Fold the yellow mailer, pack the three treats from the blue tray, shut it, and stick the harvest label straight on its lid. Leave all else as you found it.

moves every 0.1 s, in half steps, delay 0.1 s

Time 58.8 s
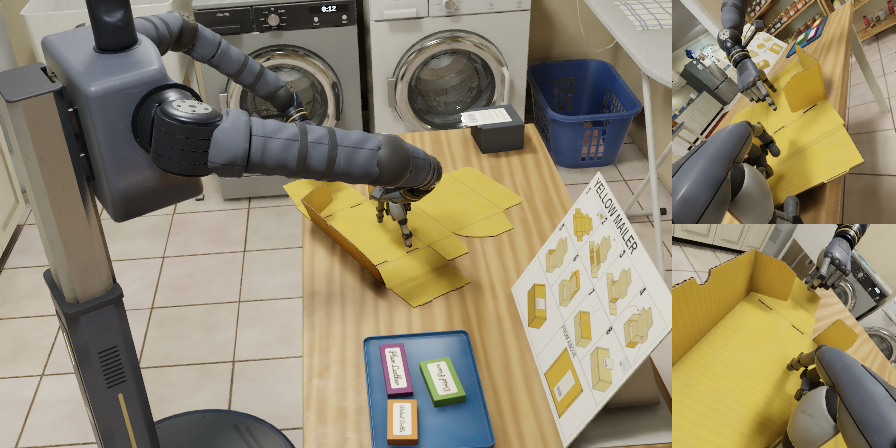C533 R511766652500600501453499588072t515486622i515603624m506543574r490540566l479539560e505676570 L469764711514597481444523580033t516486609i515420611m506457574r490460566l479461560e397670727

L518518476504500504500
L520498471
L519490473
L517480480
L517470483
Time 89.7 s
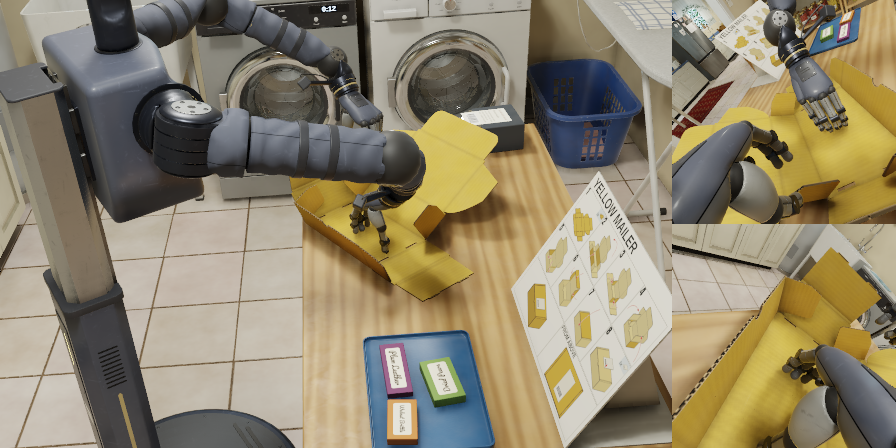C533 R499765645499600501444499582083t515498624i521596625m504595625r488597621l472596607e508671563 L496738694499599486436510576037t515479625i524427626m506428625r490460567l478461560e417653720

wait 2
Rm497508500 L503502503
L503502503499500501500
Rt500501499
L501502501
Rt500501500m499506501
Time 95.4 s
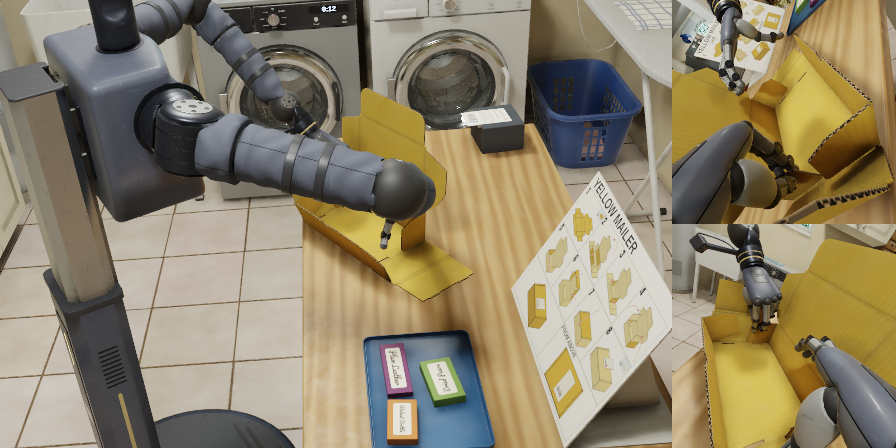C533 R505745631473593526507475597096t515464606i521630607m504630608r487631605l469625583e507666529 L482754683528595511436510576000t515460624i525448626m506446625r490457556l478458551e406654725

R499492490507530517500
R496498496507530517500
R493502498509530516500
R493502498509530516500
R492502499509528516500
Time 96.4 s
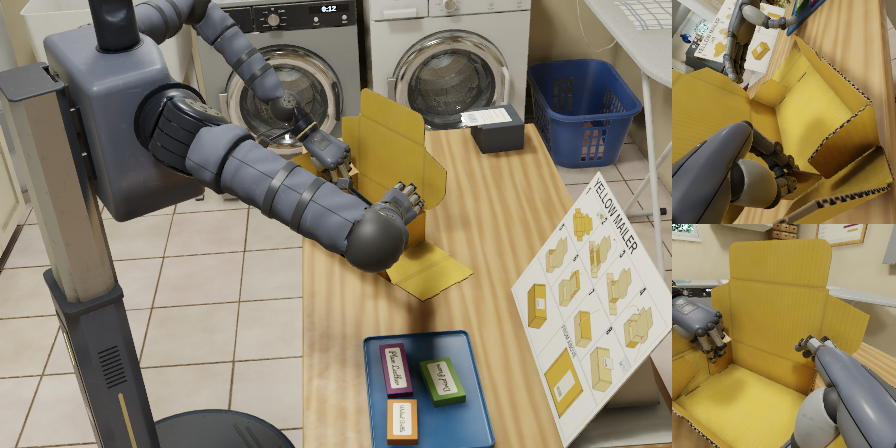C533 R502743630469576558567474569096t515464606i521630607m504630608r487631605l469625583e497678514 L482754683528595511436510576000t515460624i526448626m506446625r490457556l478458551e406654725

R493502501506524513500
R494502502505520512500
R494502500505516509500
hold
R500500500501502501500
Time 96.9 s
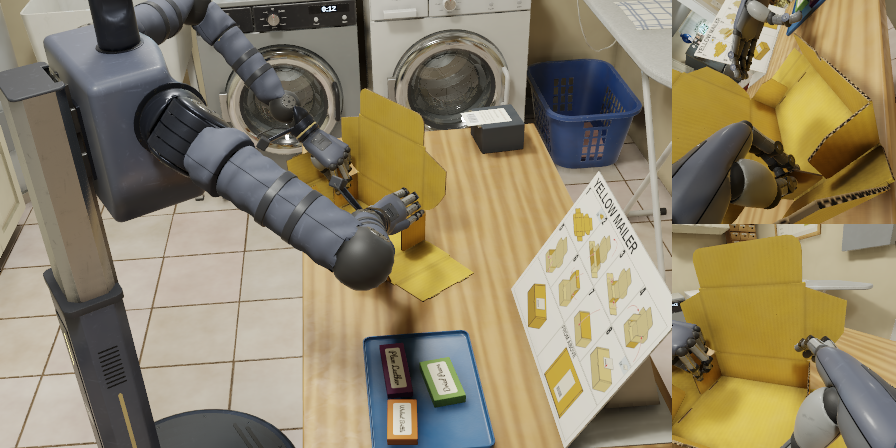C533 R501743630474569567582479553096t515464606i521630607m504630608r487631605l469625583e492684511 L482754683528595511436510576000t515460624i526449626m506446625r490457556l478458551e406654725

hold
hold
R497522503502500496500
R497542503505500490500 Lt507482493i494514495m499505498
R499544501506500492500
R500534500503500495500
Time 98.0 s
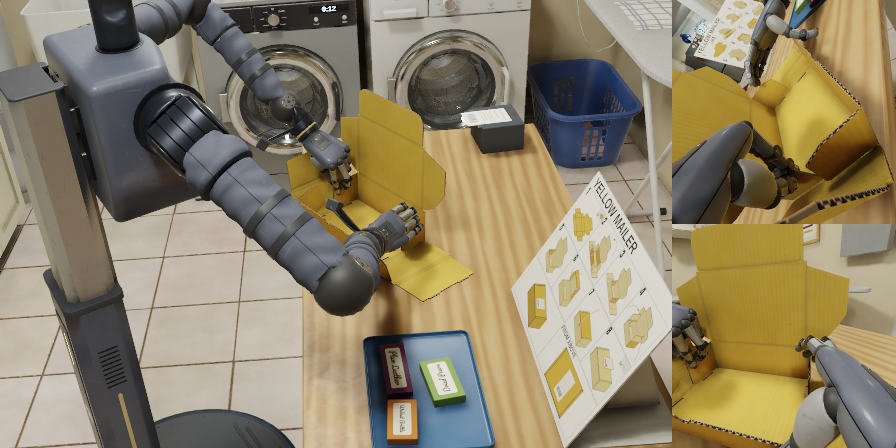C533 R501753630477568569581473553096t515463606i521630607m504630608r487631605l469625583e485696512 L482754683528596511436510576000t516461625i525449626m506446625r490457556l478458551e406654725

R500508500497500503500t498501500
R501506501
Rt499501500
hold
R501504499501500501500
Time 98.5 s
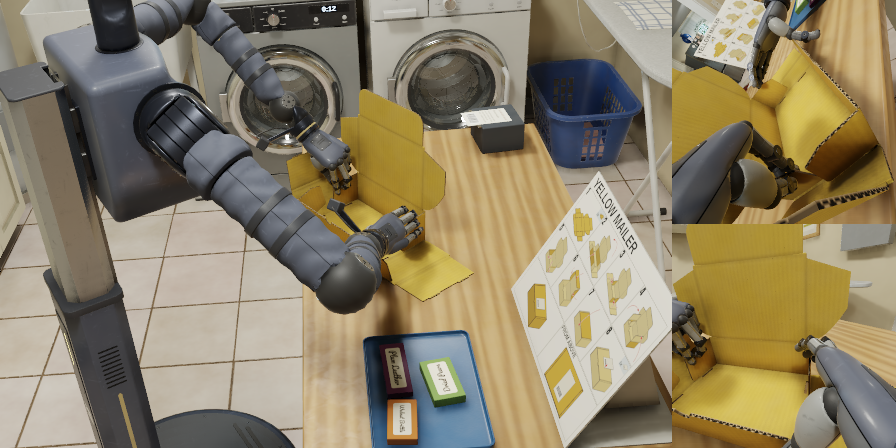C533 R500754630476569568581476553096t515464606i521630607m504630608r487631605l469625583e486695512 L482754683528596511436510576000t515461625i525449626m506446625r490457556l478458551e406654725

hold
R501502501
Rt500500501
R501502501500500500500i500496504m500496504r500496504l501497504
R503502500i500488510m500488510r500488510l503490511
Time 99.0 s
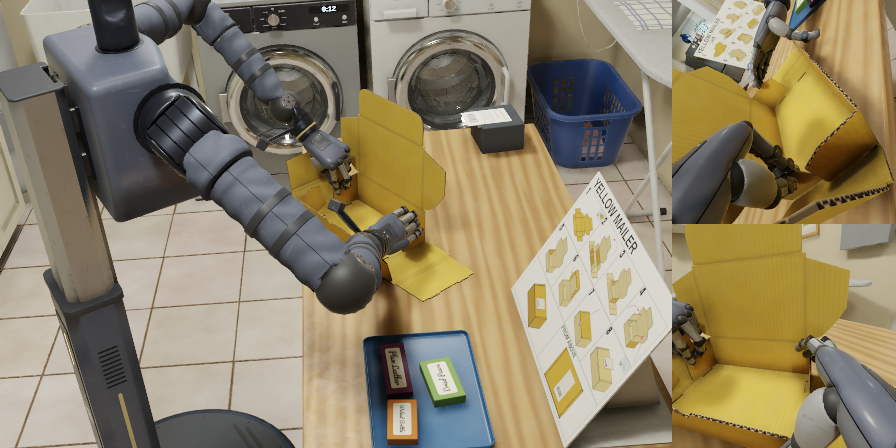C533 R500755630476569568581476553096t515464606i521630607m504630608r487631605l469625583e486695512 L482754683528596511436510576000t515461625i525449626m506446625r490457556l478458551e406654725

R506500500500500503500m500488510r500487510
R508498501i500487509m500487509r500486509l501489510
R507500499i500488508m499487508r501486508l500488509
R507500499499500501500t500501500i500492505m498492504r501493504l500494505
R507500499t500505504i500501499m498500499r501497502l501500500
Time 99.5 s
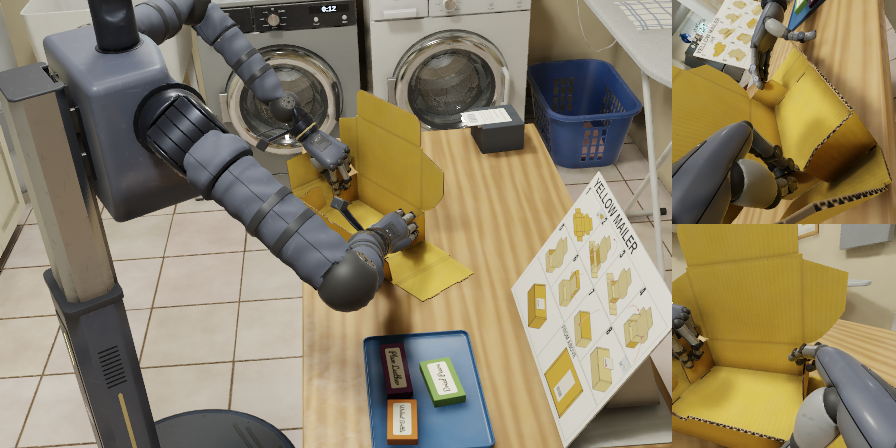C533 R502754630475569568582477553096t515464607i521613620m506617620r487616617l472610598e486694513 L482754683527596510436510576000t516461625i525449626m506446625r490457556l478458551e406654725

R507500499m497502497l500502498 Li495514494m500504499
R507500499t500508507i500500499m497498500r501496502l500498501
R508500501
R508500501 Li492514493m500504498
R507500502t499503501i500498501m498498501r501496502l499501499
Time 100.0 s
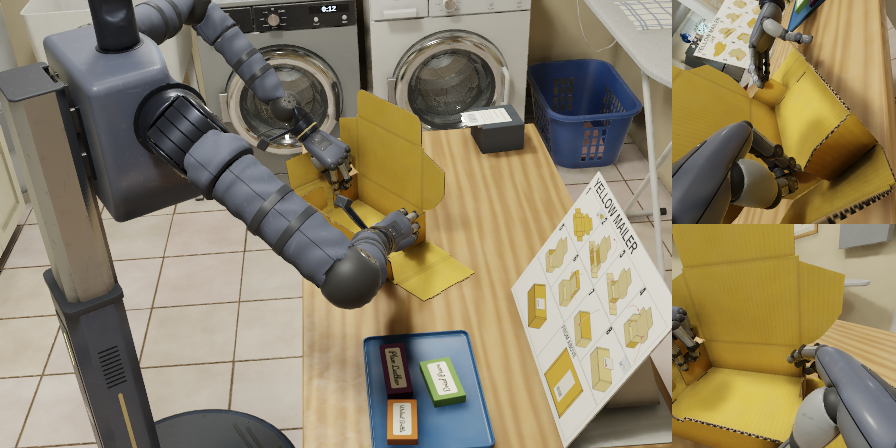C533 R504753630475569568582477553096t516471614i521611620m506613621r486612619l473605602e487693513 L482754683528596511436510576000t517461625i528450626m506446626r490457556l478458551e406654725

R507500502t499504502i500498502r501496502l499501500
Ri500498502m498498502r501495502
Rt499504502i500497502m498497502l499500500
Rt500504502i500496502m498496502r501494501l500498501
Rt500504502i500496502m498496502r501494501
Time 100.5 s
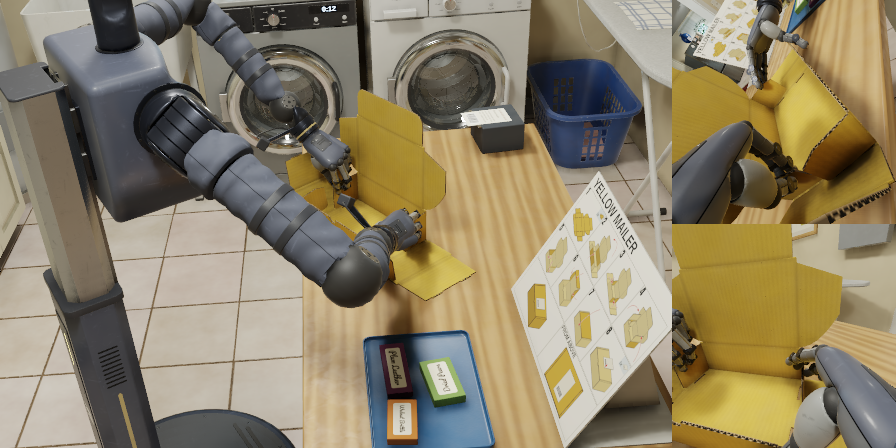C533 R505753630475569568582477553096t515476616i521608623m506611623r486609621l472604602e488693513 L482754683527596510436510576000t516460625i523449626m506446625r490457556l478458551e406654725

Rt500504502m498496502r501494501
Ri500497501l500499501
Rt500503501m498496501r501495501
Rt500504502i500497501m498495501r501494501l500497502 Lt504486495i498511495m500503498
R499506501t500504502i500497501m498494501 Lt501495499i499504499m500501500
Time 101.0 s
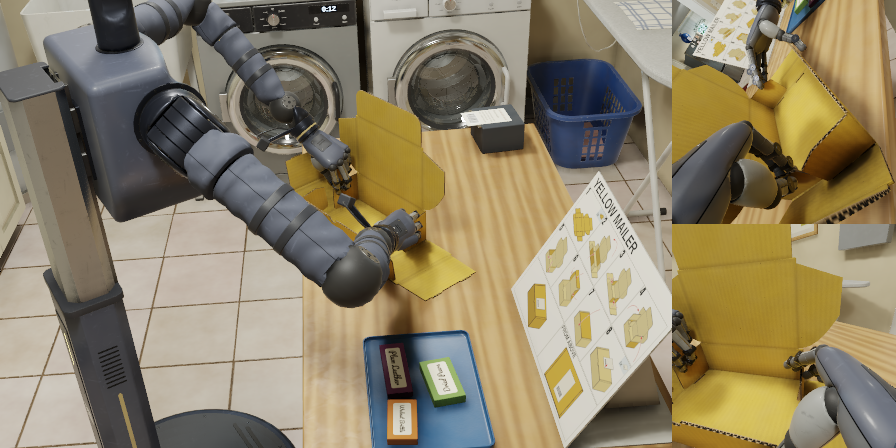C533 R505752630476569568582477553096t515481618i521603625m506608624r486605621l472602604e488693513 L482754683527596510436510576000t516460625i523449626m506446625r490457556l478458551e406654725

R500508503r501495500 Lt500501500i499499500m500499500
R501508501t500504502i500497501m497495501r501494500l501498501 L500498500t500502500i499498500m500498500
Lt500503500i500494501m500497500
Rt500504501m497496500 L500496500t500504500i500495500m500496500
R500508500i500499500r501496501 L500494500t500511500i500487500m500489500r500502504l500500503
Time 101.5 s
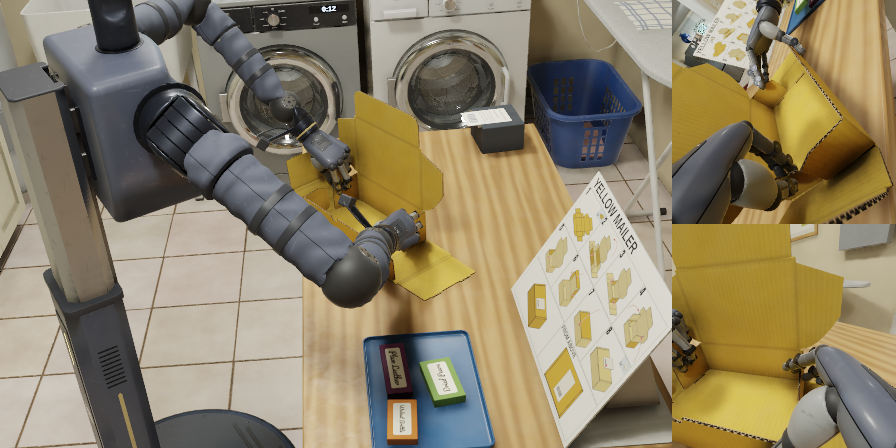C533 R506753631476569568582477553096t515485621i521600626m507604625r486601621l472599605e488693513 L482754683527596510436510576003t516463625i523446626m506444625r490457556l478458551e406654725

Ri500499500l500499500 L501486501t500515500i499488499m500485500r500501503l500501503
Rt500503501i500499500m497496501 L501480501i500487499r500502507l501502506
Rt499504501i500498500m497495501l500499500 L501468499t499506499r500500504l500501503
Rt499505502 L501460499r500500504l500500503
Rt499506502i500497501m497494501r501496501 L503454500497500500500r500500502l500500502
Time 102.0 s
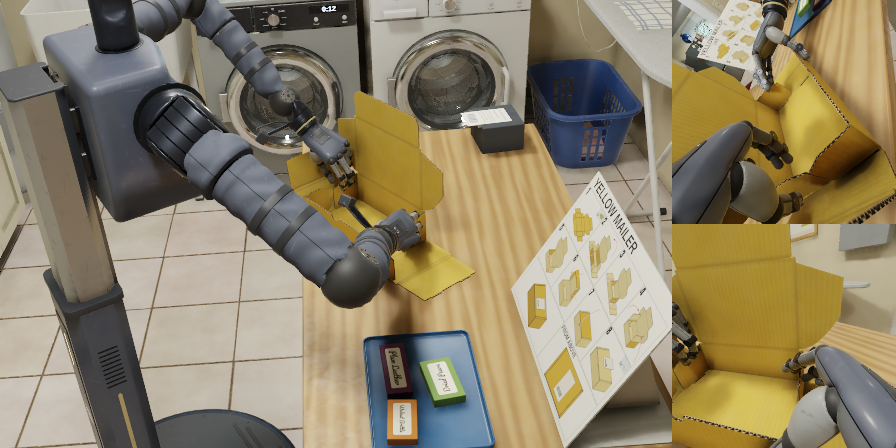C533 R506753631476569568582476553096t516488621i521597627m507603625r486600621l473597606e488693513 L482750683527596510436510576034t516478625i523430625m506429626r490459562l478460556e406649725

Rt500507502l500500501 L501452501r500500502
Rt500509502i500496500m497493501r501495500 L500442503496502501500
Rt500511503i500490499m497487500r501493500l500497502 L497430505492502499500r500501501l501500501
Rt500514504r501489500l500493503 L479430521485504498500r500501501
Rt499510503i500496499r501489501l500493503 L461440540476506497500
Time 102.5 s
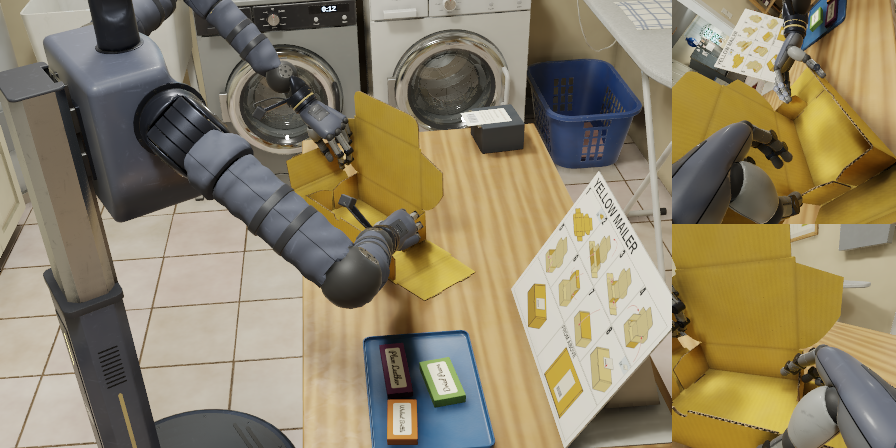C533 R506753631475569568581477553086t516493624i521589627m507599625r486598621l472596607e488693513 L482734683528596506437513576036t515478624i523428625m506428626r490459565l478460558e401638726

Rt499506501i500500499m497496500r501489501l500494501 L446466556468506497500r500500501l500501501
Rt498501500i500502499l500496500 L438490566465508496500
Rt499499500 L435506568466508495500
Rt499498500i500502500m498500500 L438512563466508495500
Ri500502500 L452530548470506497500
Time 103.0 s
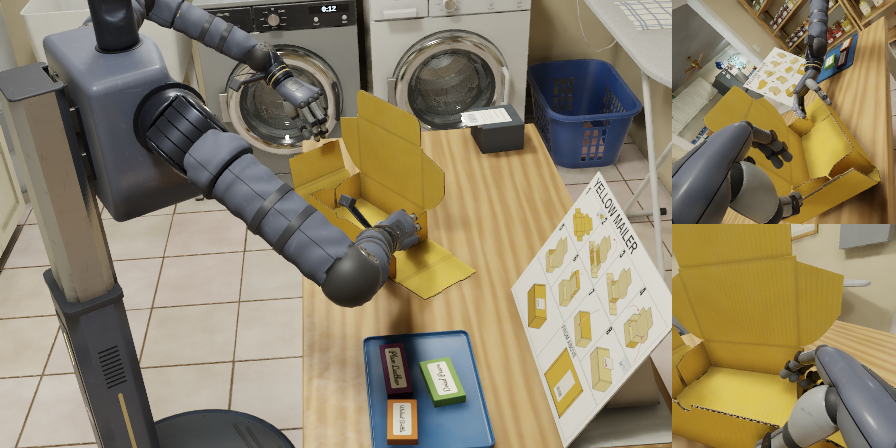C533 R506753631475569568582477553076t516497625i521586625m506589625r486589622l473586609e488693513 L467725696531593478442536573036t515478624i523428625m506428626r490460566l479461560e373651732

Rt500499500 L470546532477504499500
L485552516486504499500
Rt500499500i500501500 L497546505492502499500
L503528500
hold
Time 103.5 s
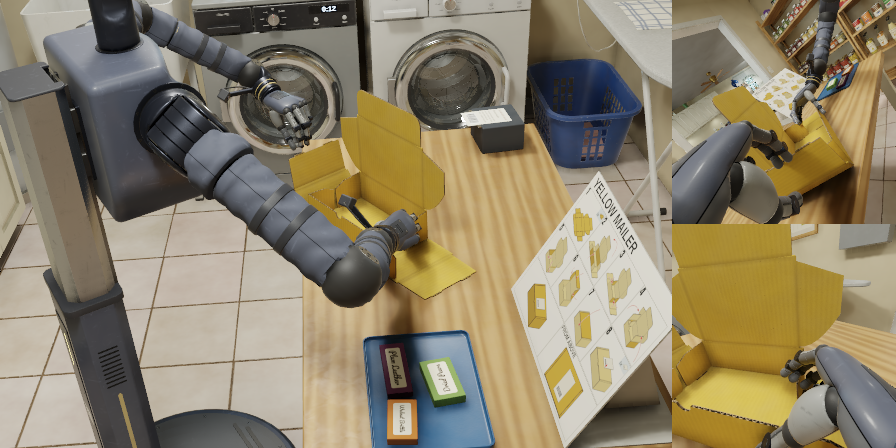C533 R506753631475569568582477553080t515494625i521588625m506589625r486588622l472586609e488693513 L460736703532586460446551567036t515478624i523428625m506428626r490460566l479461560e371662732

L500500500
hold
Ri500501500m498501500
hold
L499500499
L499498499
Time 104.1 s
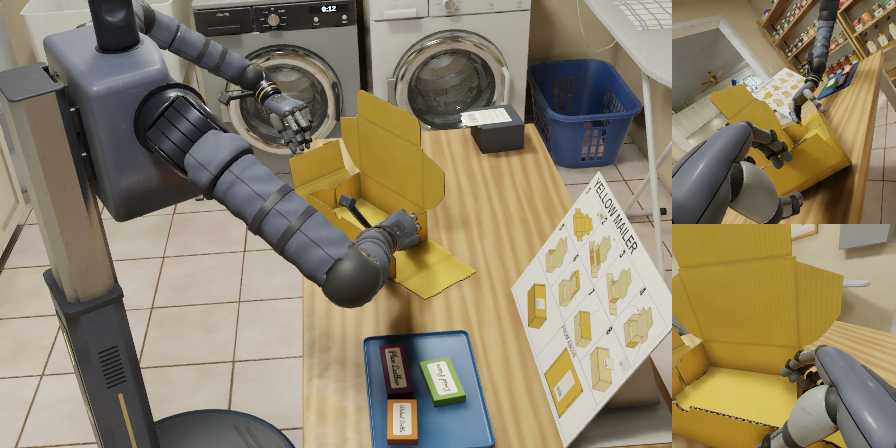C533 R506753631475569568582477553081t516493625i521590626m506589625r486588622l472586609e488693514 L460737703532586460446551567036t515478624i523428625m506428626r490460566l479461560e371662732

hold
L501500499
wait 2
L508504512500502500500
L513508521497504500500
L518514505
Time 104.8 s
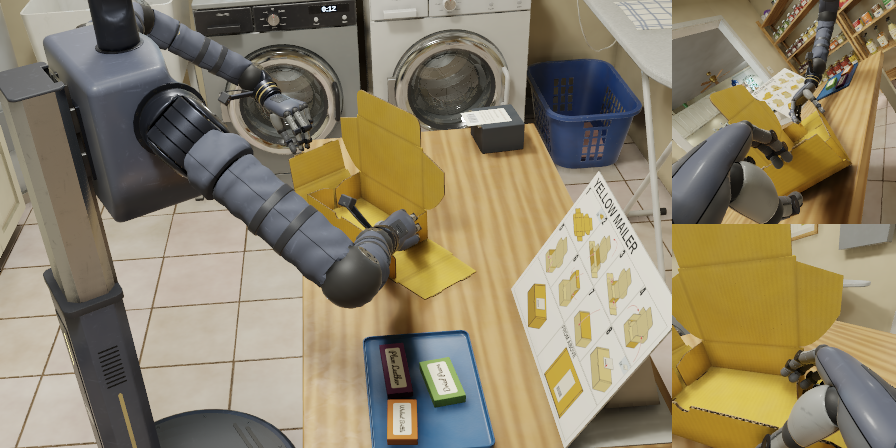C533 R506753631475569568582477553081t516493625i521590626m506589625r486588622l472586609e488693514 L460737704532586460447551567036t515478624i523428625m506428626r490460566l479461560e372662732

L521518484500502500500
L528532465499502499500
L534542451496500496500
L540528443493498495500
L542504444492500494500
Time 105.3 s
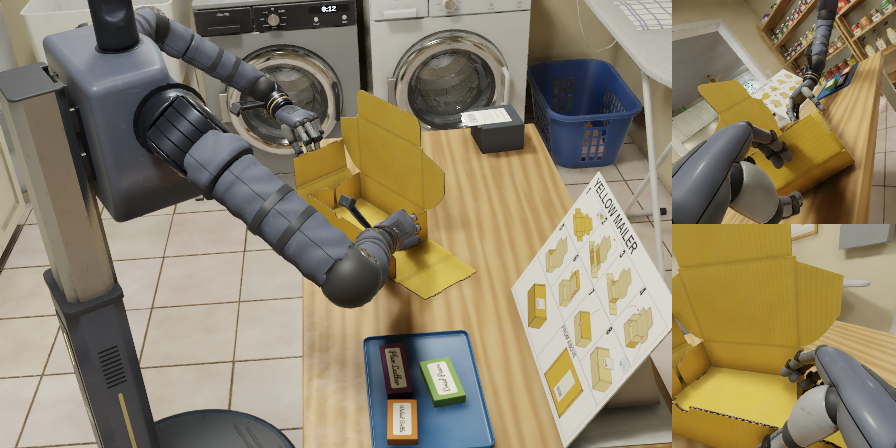C533 R506753631475569568582477553081t516493625i521590626m506589625r486588622l472586609e488693514 L466744698532584457449554567036t515478624i523428625m506428626r490460566l479461560e380669730

L540496446495500494500e529510493
L536498450496500496500
L530504458497500497500
L523512466497500497500
L515514471i501498501
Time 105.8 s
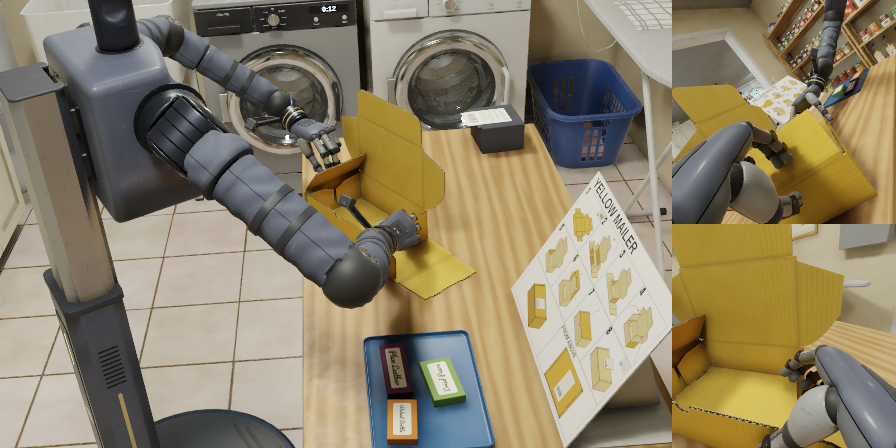C533 R506753631475569568582477553082t515493625i521590626m506589625r486588622l472586609e488693513 L476744685536581453451559564035t515478624i523429625m506428625r490460566l479461560e388673728

L507514478i501497501m500499500
L504516483508500506500
L505520488518500514500i500499500
L506524492520500517500i500501500m501498501
L505522493519500515500
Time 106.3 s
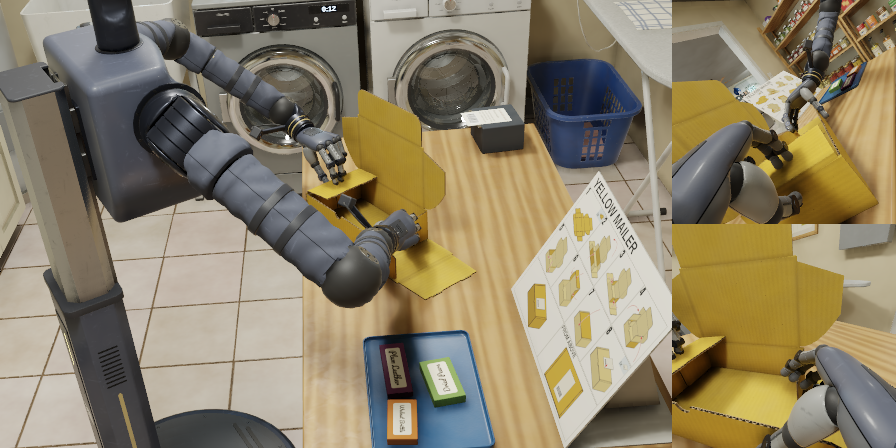C533 R506753631475569568582477553082t515493625i521590626m506589625r486588622l472586609e488693513 L479747680534583455450556566036t515478624i524427626m506429625r490460566l479461560e392674727

L503514497512500511500m500499501
Li500500499
hold
hold
L501508499509500508500t500497500
